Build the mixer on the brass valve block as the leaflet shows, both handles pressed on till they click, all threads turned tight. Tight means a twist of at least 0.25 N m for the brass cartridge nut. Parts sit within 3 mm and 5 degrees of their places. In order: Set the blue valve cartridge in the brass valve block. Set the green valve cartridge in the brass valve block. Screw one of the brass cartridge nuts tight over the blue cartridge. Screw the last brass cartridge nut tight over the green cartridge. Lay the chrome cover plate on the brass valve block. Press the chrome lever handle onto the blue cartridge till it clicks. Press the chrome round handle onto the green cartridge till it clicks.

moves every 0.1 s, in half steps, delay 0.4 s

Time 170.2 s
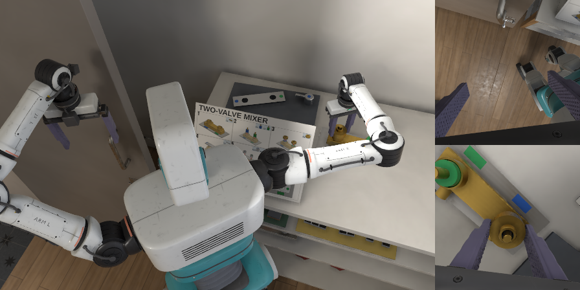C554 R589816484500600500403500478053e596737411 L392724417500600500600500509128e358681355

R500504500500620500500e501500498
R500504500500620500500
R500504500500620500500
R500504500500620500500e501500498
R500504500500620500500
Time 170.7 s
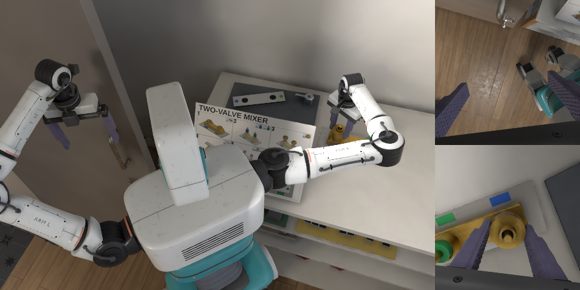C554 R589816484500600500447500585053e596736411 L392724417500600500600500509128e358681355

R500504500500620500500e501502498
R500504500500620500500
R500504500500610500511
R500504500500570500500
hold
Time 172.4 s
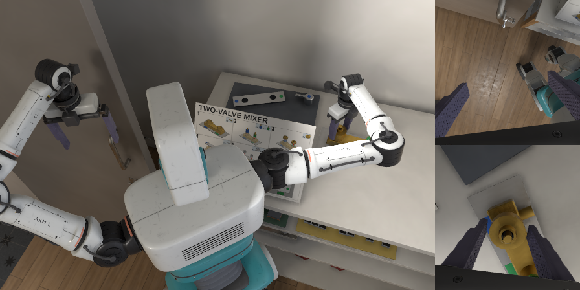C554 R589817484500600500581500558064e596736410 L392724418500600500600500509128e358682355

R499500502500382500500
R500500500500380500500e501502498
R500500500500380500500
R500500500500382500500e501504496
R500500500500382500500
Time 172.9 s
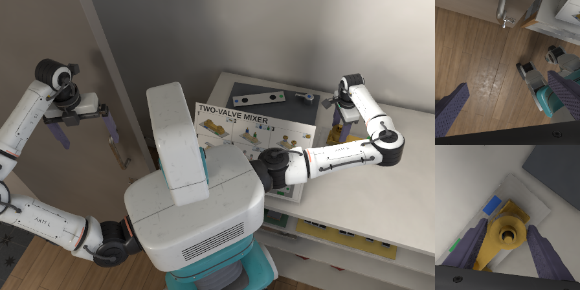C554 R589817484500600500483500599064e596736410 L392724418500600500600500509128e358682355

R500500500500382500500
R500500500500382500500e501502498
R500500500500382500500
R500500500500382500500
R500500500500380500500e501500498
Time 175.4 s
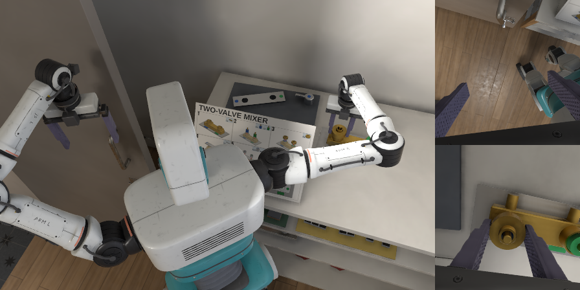C554 R589817484500600500595500468053e596737410 L392724418500600500600500509128e358681355

R500500500500618500500
R500500500500618500500e499500502
R500500500500618500500
R500500500499618502500
R500500500499620502500e501500498
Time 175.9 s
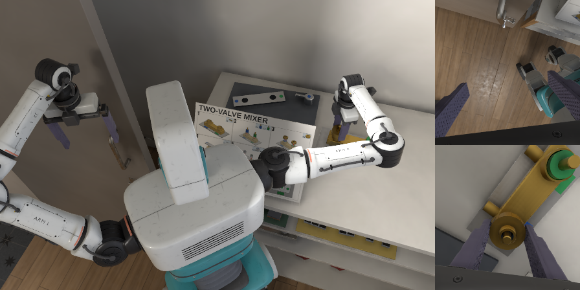C554 R589817484500600500500500400053e596737410 L392724417500600500600500509128e358681355

R500500500500620500500
R500500500500618500500e500502500
R500500500500618500500
R500500500500620500500
R500500500500620500500e500500500
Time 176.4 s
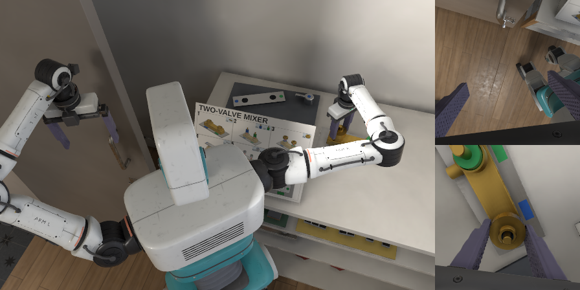C554 R589817484500600500410500456053e596737410 L392724417500600500600500509128e358681355

R500500500500618500500
R500500500500618500500e501502498
R500500500500620500500
R500500500500620500500e501500498
R500500500500618500500
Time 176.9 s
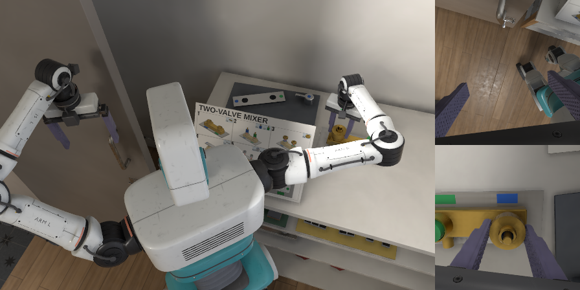C554 R589817484500600500422500562053e596736411 L392724418500600500600500509128e359682355

R500500500500618500500e501502496
R500500500500618500500
R500500500500620500500
R500500500500612500511e501500498
R500500500500568500500
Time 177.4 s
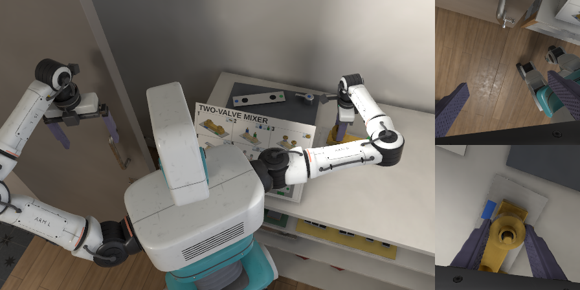C554 R589817484500600500522500598053e596736411 L392724418500600500600500509128e358682355

R500500500500524500500
hold
hold
hold
R500500500500450500500
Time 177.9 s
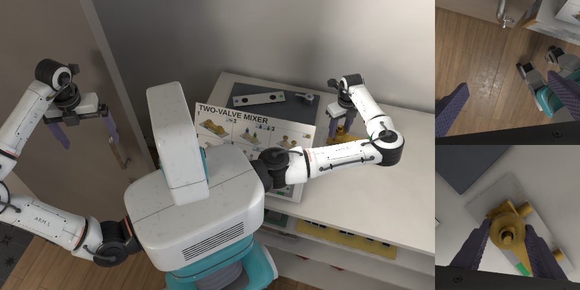C554 R589817484500600500593500537063e596736411 L392724418500600500600500509128e358681355

R500500500500400500500
R500500500500382500500e501504496
R500500500500382500500
R500500500500382500500
R500500500500380500500e501502498
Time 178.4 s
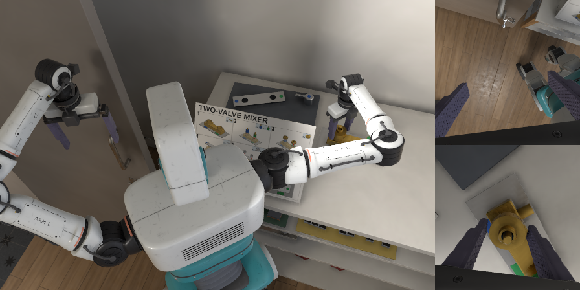C554 R589817484500600500581500558064e596736411 L392724417500600500600500509128e358681355

R500500500502380501500
R502500501502382501500
R500500500500382500500e501500498
R500500500500382500500
R500500500500382500500e501502498
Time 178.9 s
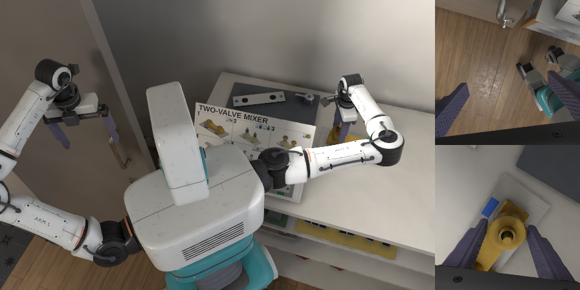C554 R589818484500600500483500598064e596737411 L392724418500600500600500509128e358681355

R500500500500382500500
R500500500500380500500e501504498
R500500500500380500500
R500500500500382500500
R500500500500382500500e501500498
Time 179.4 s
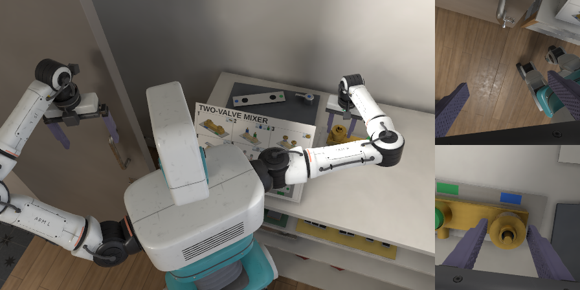C554 R589818484500600500407500538064e596737411 L392724418500600500600500509128e358681355

R500500500500382500500
R500500500500382500500e501502498
R500500500500380500500
R500500500500380500500e501502498
R500500500500382500500
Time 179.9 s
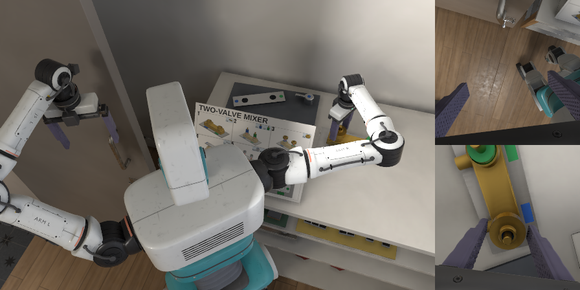C554 R589817484500600500434500425064e596737411 L392724418500600500600500509128e358681355

R500500500500382500500e501502498
R500500500500382500500
R500500500500382500500
R500500500500382500500e500502500
R500500500500390500460
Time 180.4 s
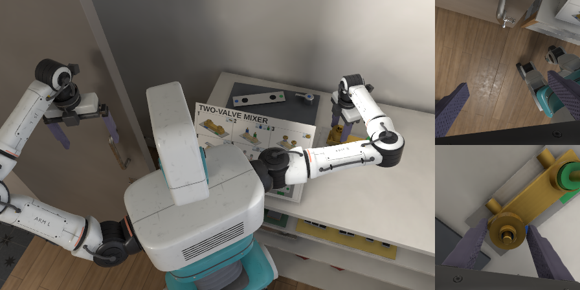C554 R589817484500600500529500404064e596737410 L392724418500600500600500509128e358681355

R500500500500430500460
R500500500501476498460
R500500500501496498460
R500500500500500500490
R500500500500502500490
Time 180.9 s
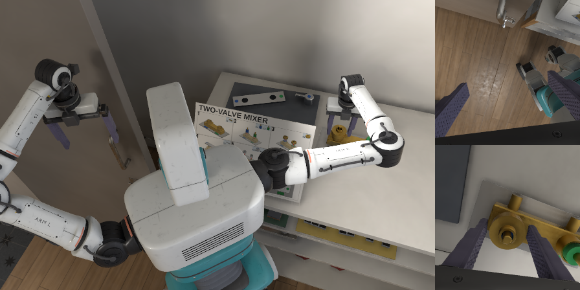C554 R589817484499600500599501488064e596737410 L392724418500600500600500509128e358682355

R500500500500510500490
R500500500500550500500e501508502
R500500500500594500500
R500500500500614500500
R500500500498618499500
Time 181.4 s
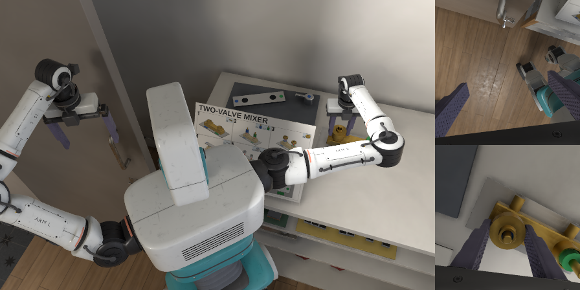C554 R589817484500600500600500493053e596737410 L392724418500600500600500509128e359682355

R500500500498618499500e500502500
R500500500500618500500
R500500500500620500500
R500500500500620500500e500500500
R500500500500618500500
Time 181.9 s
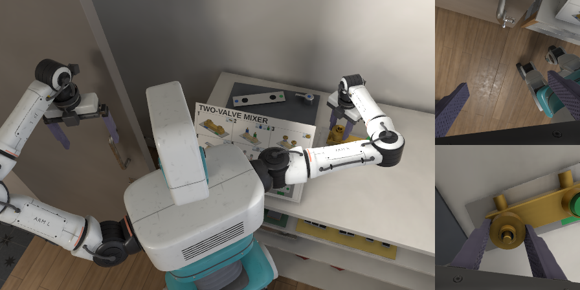C554 R589818484500600500554500416053e596737410 L392724417500600500600500509128e358681355

R500500500500618500500e501502498
R500500500500618500500
R500500500500620500500
R500500500500620500500e501500498
R500500500500618500500
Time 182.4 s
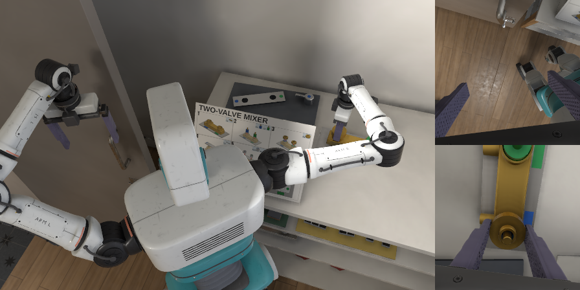C554 R589818484500600500448500415053e596737410 L392724418500600500600500509128e359682355

R500500500500618500500e501502496
R500500500500618500500
R500500500500618500500
R500500500500620500500e501502498
R500500500500620500500
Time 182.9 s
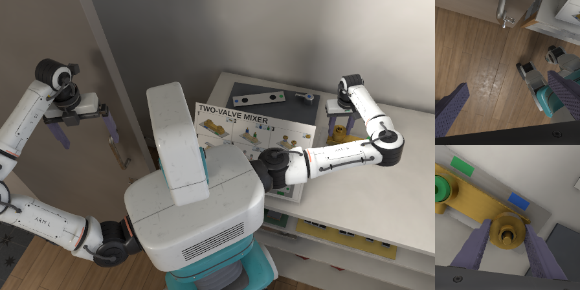C554 R589818484500600500400500499053e596737411 L392724418500600500600500509128e358682355

R500500500500618500500
R500500500500618500500e501502496
R500500500500620500500
R500500500500620500500
R500500500500618500500e501500498
